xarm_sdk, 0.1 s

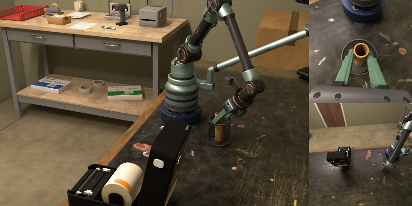R 147 192 94, -39 -50 -77, -79 61 -1, 29. Camera 1380 395 725, -85 -32 -42, -35 94 0
arm.set_servo_cartesian([146.6, 191.5, 94.5, -179.5, -39.4, -128.2])
arm.set_gripper_position(305)

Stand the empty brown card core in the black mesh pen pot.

arm.set_servo_cartesian([146.7, 191.5, 94.6, -179.5, -39.4, -128.2])
arm.set_gripper_position(464)
